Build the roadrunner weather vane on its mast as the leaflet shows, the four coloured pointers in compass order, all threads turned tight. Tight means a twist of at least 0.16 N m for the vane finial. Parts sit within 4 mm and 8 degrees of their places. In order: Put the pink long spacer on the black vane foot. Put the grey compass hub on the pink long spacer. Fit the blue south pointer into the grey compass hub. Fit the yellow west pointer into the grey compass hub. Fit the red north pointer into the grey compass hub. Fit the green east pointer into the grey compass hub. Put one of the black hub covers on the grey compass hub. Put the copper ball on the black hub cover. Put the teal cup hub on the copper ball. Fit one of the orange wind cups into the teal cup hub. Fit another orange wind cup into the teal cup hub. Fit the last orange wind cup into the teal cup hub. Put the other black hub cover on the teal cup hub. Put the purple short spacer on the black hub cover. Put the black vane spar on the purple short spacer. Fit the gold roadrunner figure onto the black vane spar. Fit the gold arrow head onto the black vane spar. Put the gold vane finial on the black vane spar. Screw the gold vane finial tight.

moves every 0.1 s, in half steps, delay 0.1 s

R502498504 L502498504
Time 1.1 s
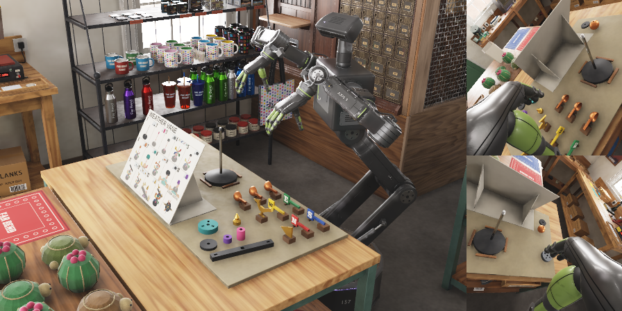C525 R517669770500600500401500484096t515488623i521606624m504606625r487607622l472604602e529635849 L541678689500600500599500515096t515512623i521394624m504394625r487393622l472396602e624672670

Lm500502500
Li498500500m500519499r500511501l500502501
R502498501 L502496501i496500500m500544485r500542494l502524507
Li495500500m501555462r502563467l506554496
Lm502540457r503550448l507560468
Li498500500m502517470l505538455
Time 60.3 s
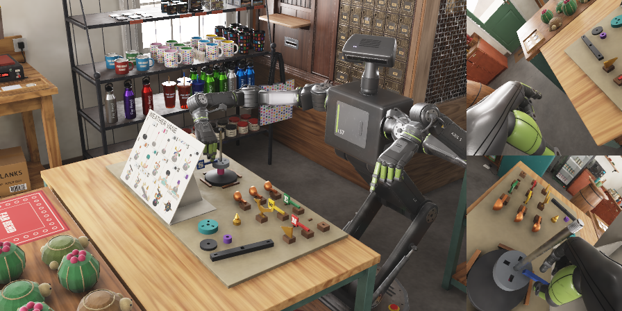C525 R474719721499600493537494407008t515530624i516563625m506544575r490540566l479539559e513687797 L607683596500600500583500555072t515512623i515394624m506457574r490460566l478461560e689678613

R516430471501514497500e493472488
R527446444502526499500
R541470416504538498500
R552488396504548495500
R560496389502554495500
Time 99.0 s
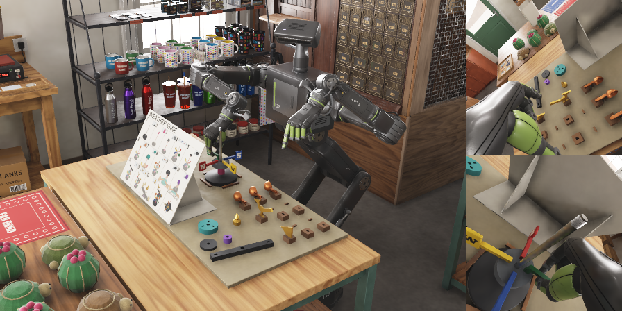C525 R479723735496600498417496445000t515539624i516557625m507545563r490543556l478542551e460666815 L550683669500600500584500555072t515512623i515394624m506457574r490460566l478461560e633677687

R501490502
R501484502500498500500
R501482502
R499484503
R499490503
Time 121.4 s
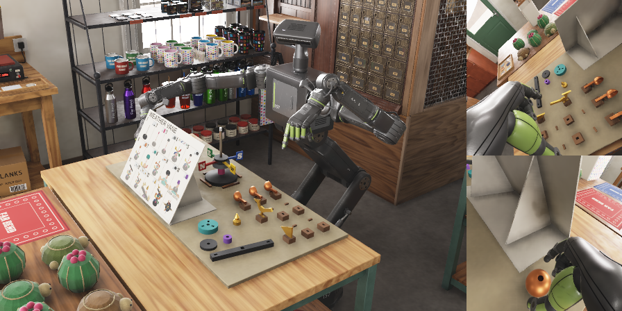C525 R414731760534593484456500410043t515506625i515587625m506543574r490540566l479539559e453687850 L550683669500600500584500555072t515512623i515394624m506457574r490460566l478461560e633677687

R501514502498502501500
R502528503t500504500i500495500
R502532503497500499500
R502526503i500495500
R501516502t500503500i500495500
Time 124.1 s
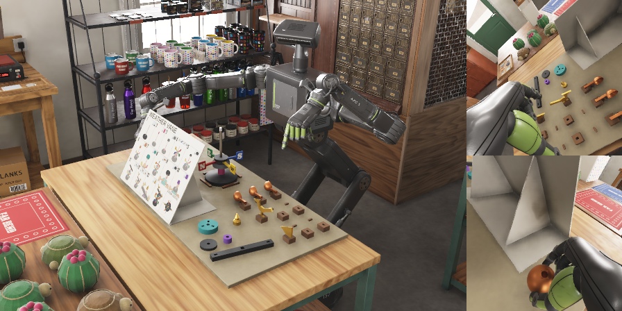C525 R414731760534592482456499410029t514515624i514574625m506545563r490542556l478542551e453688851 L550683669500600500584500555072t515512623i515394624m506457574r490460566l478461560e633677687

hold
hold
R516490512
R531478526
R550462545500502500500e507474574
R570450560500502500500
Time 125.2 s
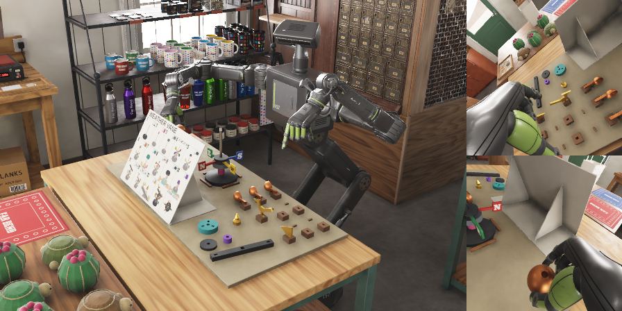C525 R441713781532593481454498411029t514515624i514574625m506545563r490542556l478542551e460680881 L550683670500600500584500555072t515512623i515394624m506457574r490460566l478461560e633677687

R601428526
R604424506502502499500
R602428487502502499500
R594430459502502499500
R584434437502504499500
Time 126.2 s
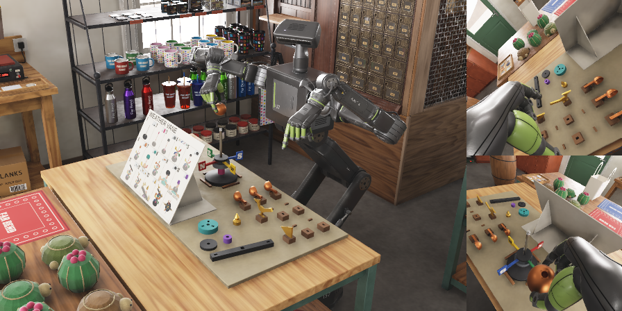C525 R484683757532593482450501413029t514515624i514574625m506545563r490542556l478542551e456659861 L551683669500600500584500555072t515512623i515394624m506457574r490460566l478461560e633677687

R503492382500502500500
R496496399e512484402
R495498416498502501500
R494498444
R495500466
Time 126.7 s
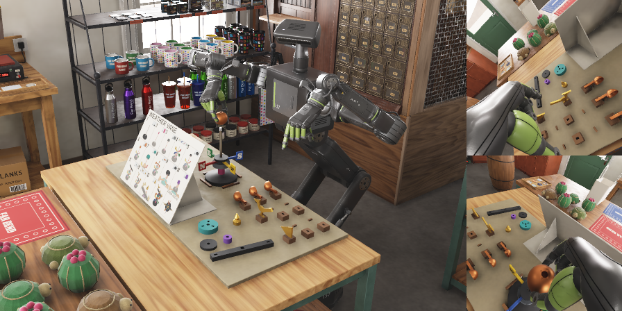C525 R485682728533593482448502414029t514515624i514574625m506545563r490542556l478542551e458654832 L550683669500600500584500555072t515512623i515394624m506457574r490460566l478461560e633677687

R497498486
hold
hold
hold
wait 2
R501502502
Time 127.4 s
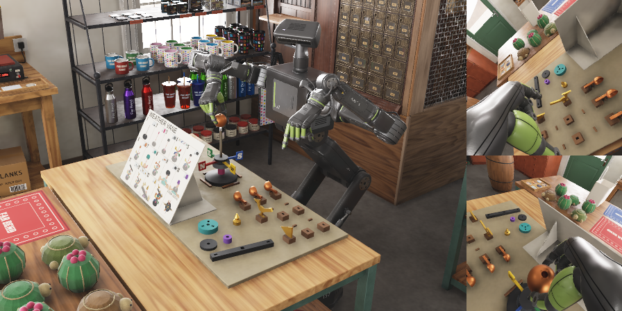C525 R484682725532593482448501414029t514515624i514574625m506545563r490542556l478542551e459655827 L550683669500600500584500555072t515512623i515394624m506457574r490460566l478461560e633677687

R502506503499500498500
R502508503
R502508503
R501508502
R499508503
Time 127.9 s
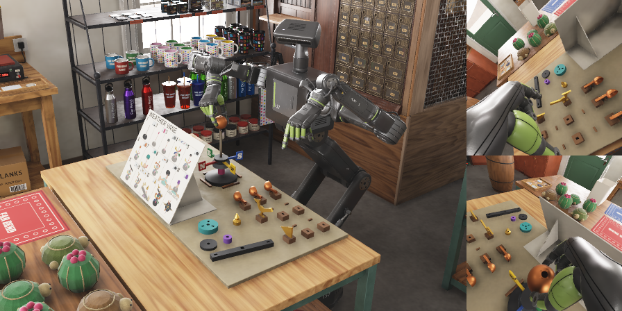C525 R485684725533592481448501414029t514515624i514574625m506545563r490542556l478542551e458656828 L550683669500600500584500555072t515512623i515394624m506457574r490460566l478461560e633677687

R500510504
R500508504
R501502502
hold
hold
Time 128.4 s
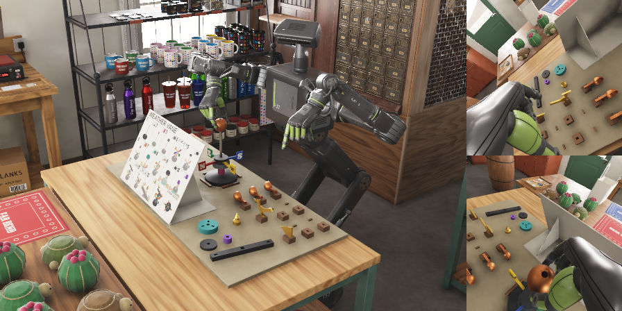C525 R485686725533593481448501414029t514515624i514574625m506545563r490542556l478542551e458657828 L550683669500600500584500555072t515512623i515394624m506457574r490460566l478461560e633677687

hold
R499514503
R499532503
R499552503
R501562502e495522503
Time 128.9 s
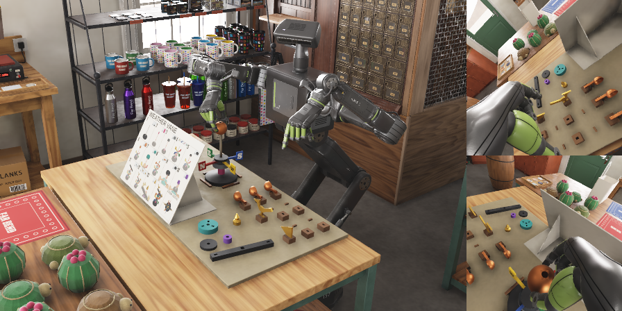C525 R485691725533592481448501414029t514515624i514574625m506545563r490542556l478542551e457659828 L551683669500600500584500555072t515512623i515394624m506457574r490460566l478461560e633677687

R501566502e495524503
R501566502
R501564502
R501562502
R501546502
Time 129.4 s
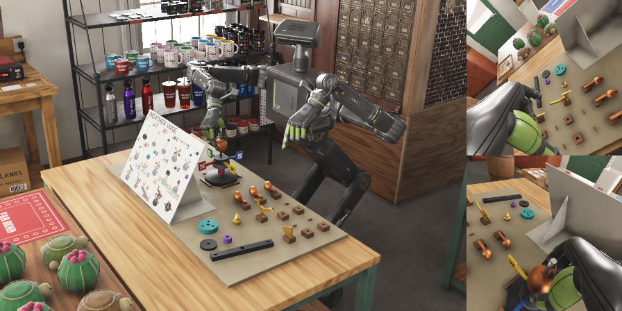C525 R485709725533592481448501414029t514515624i514574625m506545563r490542556l478542551e456667828 L550683669500600500584500555072t515512623i515394624m506457574r490460566l478461560e633677687

R502530503t501517497i503485497r500501500
R501512502t500506499i501495499
Rt500499500i500501500r500499500
Rt500497500i499503500r500499500
Rt500496500i499505500
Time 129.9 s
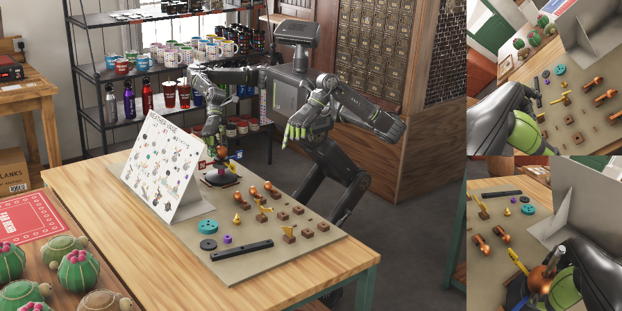C525 R485715725533592481448501415032t514513624i515575625m506545563r490542556l478542551e455672828 L551683669500600500584500555072t515512623i515394624m506457574r490460566l478461560e633677687

Rt501492500i500512500m500499505r500499504l500498504
R500498504t501496500i500509500m500500506l500499503
Ri501505500m500500506r500499507l501498506
Rm500500505l500500503
Rm500499505r500500504l500500503
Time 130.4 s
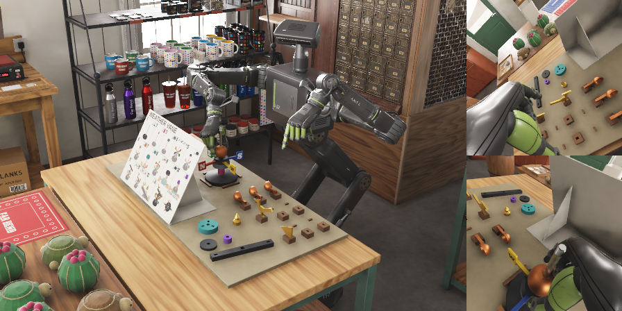C525 R485715725533592481448501415043t515507624i515585625m506545569r491540562l479540556e455672828 L550683669500600500584500555072t515512623i515394624m506457574r490460566l478461560e633677687

Rt500501500l500500502
Rr500500502l501499503
Rm500500501
R499494503t500496500i500504500
R494482506
R488466511498500501500
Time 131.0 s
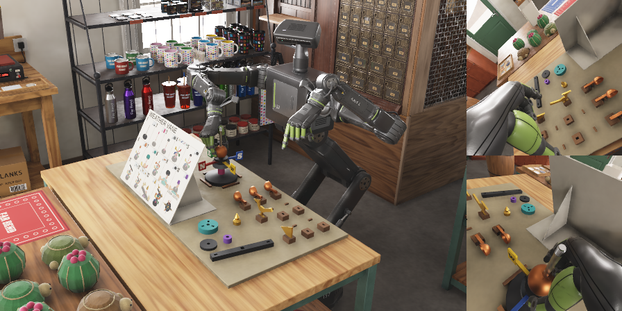C525 R485715725533592481448501414043t515507624i515586625m506544574r491540566l479539560e455672828 L550683669500600500584500555072t515512623i515394624m506457574r490460566l478461560e633677687

R481458520499500503500
R474456531502502503500
R461462554504506507500e497468548
R450472578506508510500
R439476596510510513500
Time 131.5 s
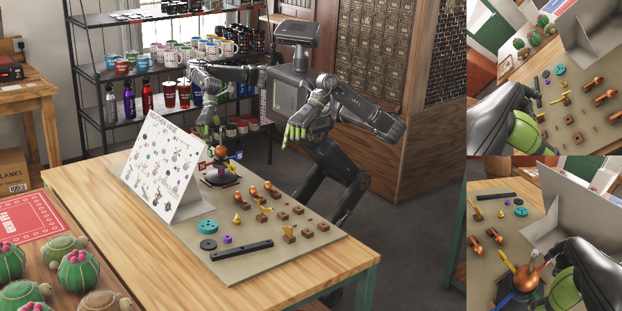C525 R478706731530594481446500416047t515504624i515589625m506544574r491540566l479539560e455666836 L550683669500600500584500555072t515512623i515394624m506457574r490460566l478461560e633677687

R436476602510512513500
R432472604510512513500
R431474602512512514500e513484584
R431474602512512514500e517486580
R434474603512510514500e519494576
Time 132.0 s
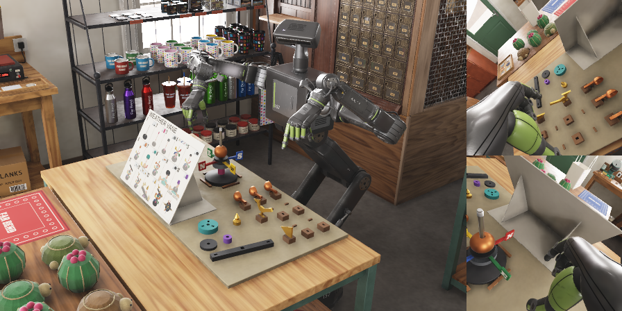C525 R460699758516598487437500422047t515504624i515589625m506544574r491540566l479539560e456662860 L550683669500600500584500555072t515512623i515394624m506457574r490460566l478461560e633677687

R434474603512510514500e522500577
R435476598511512512500e524502567
R445480586510510510500e521504555
R455484571509508509500e518502540
R467486548506506506500
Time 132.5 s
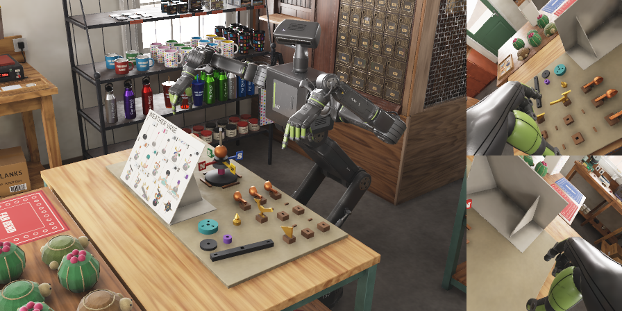C525 R442694784503600496430500429047t515504624i515589625m506544574r491540566l479539560e461662879 L550683670500600500584500555072t515512623i515394624m506457574r490460566l478461560e633677687

R480492530505504504500
R490494515
hold
hold
hold
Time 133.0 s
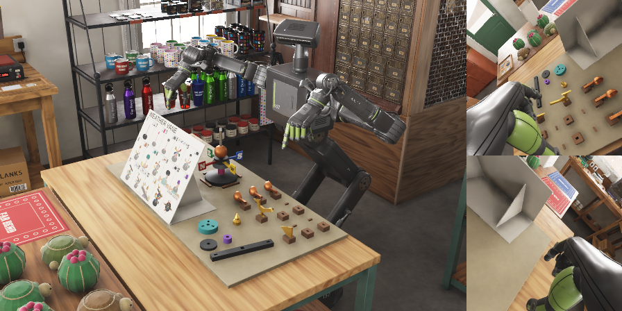C525 R436692792500600500428500431047t515504624i515589625m506544574r491540566l479539560e463663883 L550683669500600500584500555072t515512623i515394624m506457574r490460566l478461560e633677687

R501500502 B500503500
B500512500
B500526501
B499538501
B499547501
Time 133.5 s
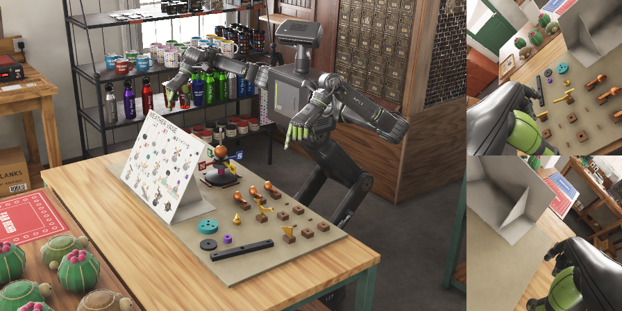C525 R439692787500600499428500431047t515504624i515589625m506544574r491540566l479539560e466663879 L554682665501600499584500555072t515512623i515394624m506457574r490460566l478461560e636677683

B499553501
B499555501
B499553501
B499547501
B499537501
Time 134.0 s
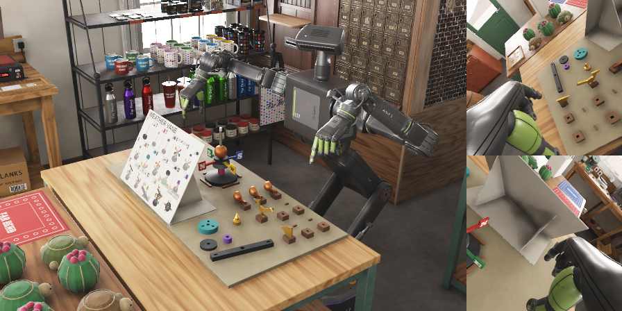C525 R457692761500600500428500431047t515504624i515589625m506544574r491540566l479539560e482663856 L572683640500600500583500555072t515512623i515394624m506457574r490460566l478461560e652677660

B500525501
B500513501
hold
hold
hold
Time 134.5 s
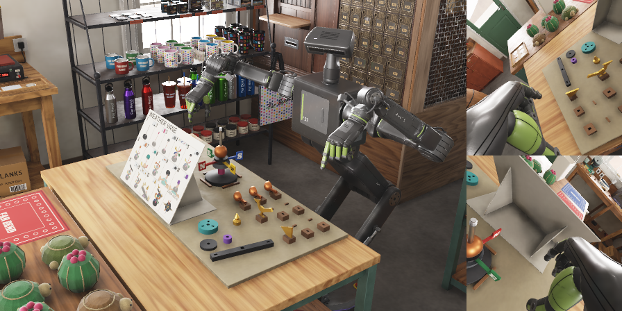C525 R462692754500600500428500431047t515504624i515589625m506544574r491540566l479539560e489663846 L577683633500600500583500555072t515512623i515394624m506457574r490460566l478461560e660676651

hold
hold
hold
hold
hold
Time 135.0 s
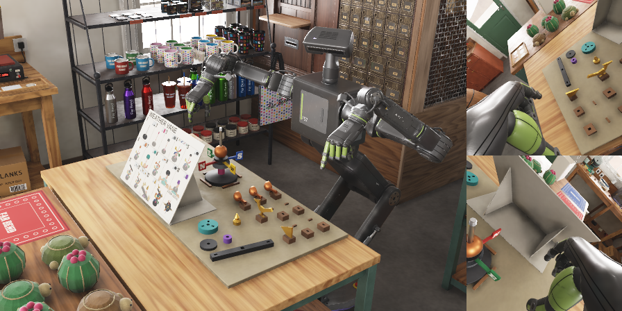C525 R462692754500600500428500430047t515504624i515589625m506544574r491540566l479539560e488663846 L577683632500600500583500555072t515512623i515394624m506457574r490460566l478461560e659677651

hold
hold
L496504497501500502500
L492512493505498504500
L485520490508496507500
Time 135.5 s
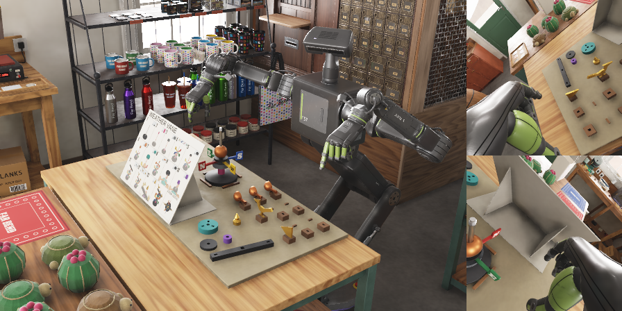C525 R462692754500600500428500430047t515504624i515589625m506544574r491540566l479539560e488663845 L576684632499600501583500555072t515512623i515394624m506457574r490460566l478461560e659678651

L477526487512496509500e493526495
L469532485515496510500e484536491
L460536485516496512500e478538489
L453542489516496512500e476536490
L446546493516498512500e472536490
